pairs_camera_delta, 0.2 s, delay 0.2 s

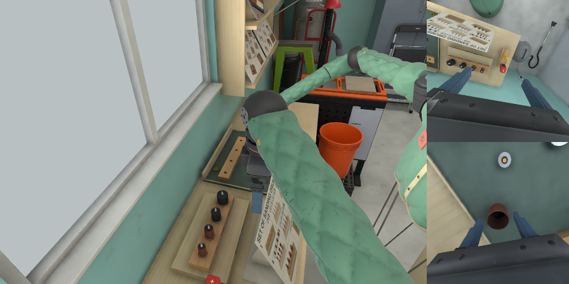R 361 -41 1698, 6 81 59, -55 52 -65, 66. L 112 112 639, 7 81 59, -26 58 -77, 110. Base. Camera 1058, -6 -80 -59

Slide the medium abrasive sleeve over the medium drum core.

R: position x=+1 y=+18 z=+13 rotation rx=+0.0 ry=+0.1 rz=+0.1 | L: position x=+0 y=+0 z=+0 | base forward=+0 left=+0 turn_left=+0.0
